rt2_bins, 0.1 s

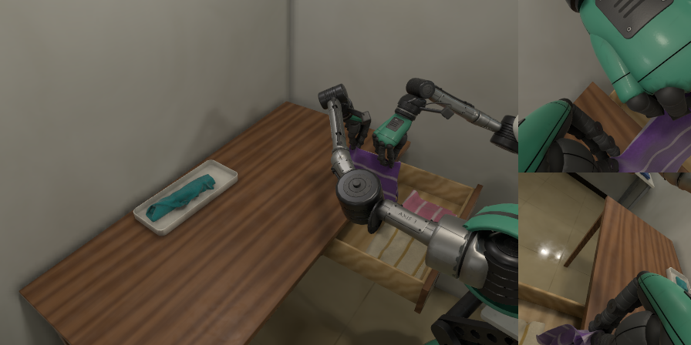R 472 -37 991, -1 -1 -100, 1 100 -1, 0, tips 14 35 126, 23 45 124, 6 48 126, -10 43 56, -22 42 51. L 595 -36 993, 1 -1 -100, 1 100 -1, 0, tips 15 -37 125, 24 -49 125, 7 -48 126, -10 -43 56, -22 -42 51. Base. Camera -44 808 1708, 63 -47 -62, -62 -79 -4

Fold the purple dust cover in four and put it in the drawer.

0 128 128 128 128 128 128 255 128 128 128 128 128 128 128 128 128 128 128 128 128 128 128 128 128 128 128 128 128 255 128 128 128 128 128 128 128 128 128 128 128 128 128 128 128 128 128 128
